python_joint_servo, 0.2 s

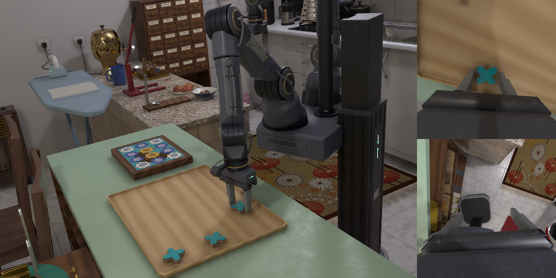R joints -4 9 11 102 -22 76 21, 396 -202 317, 0 0 -100, 0 -100 0, 110. L joints 90 26 -15 115 29 23 -46, -13 542 26, 0 0 -100, 99 -14 0, 55. Torso joints 531. Base. Camera -731 1443 694, 62 -69 -36, -77 -63 -11
right.servo_j([-0.070, 0.160, 0.186, 1.773, -0.379, 1.323, 0.371])
right.gripper.move(0.110)
left.servo_j([1.573, 0.452, -0.264, 2.002, 0.511, 0.401, -0.804])
left.gripper.move(0.055)
torso.move(0.531)
base.move(0.000, 0.000, 0.000)

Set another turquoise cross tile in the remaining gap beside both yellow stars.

left.servo_j([1.571, 0.451, -0.265, 2.002, 0.509, 0.402, -0.803])
left.gripper.move(0.051)
